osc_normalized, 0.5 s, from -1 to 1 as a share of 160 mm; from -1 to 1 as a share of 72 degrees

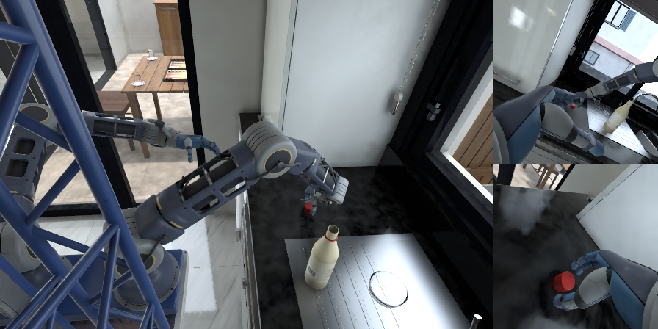R 499 -651 27, 0 0 -100, 100 -1 0, 51, tips 13 5 105, 19 69 105, 5 69 105, -8 34 55. L 554 -274 236, -85 -49 -20, -50 87 0, 81, tips 13 10 103, 18 -89 104, 3 -90 105, -11 -90 102. Camera -169 -352 796, 76 -7 -64, -7 -100 2

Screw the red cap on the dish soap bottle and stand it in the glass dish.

[0.002, 0.001, -0.069, 0.000, 0.000, 0.000, -0.08, 0.002, 0.019, 0.005, 0.006, -0.002, 0.000, 0.000, -0.017, -0.003, 0.000, 0.000, 0.007, 0.000, 0.000, 0.000, 0.000, 0.000, 0.000, -1.00, 0.000, 0.000, 0.000, 0.000, 0.000, 0.000, 0.000, 0.000, 0.000, 0.000, 0.000, 0.000]
